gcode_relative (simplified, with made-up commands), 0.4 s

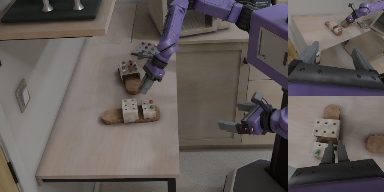R 615 -224 100, 59 -3 -81, -5 -100 0, 14. L 518 249 255, 29 -88 -38, -93 -35 9, 94. Camera 1109 972 1024, -31 -74 -59, -90 43 -7

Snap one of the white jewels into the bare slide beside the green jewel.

T1 G91 G1 X3.2 Y9.2 Z-3.7 A0.0 B0.0 C0.7 S0.0
T2 G91 G1 X0.0 Y-0.1 Z0.0
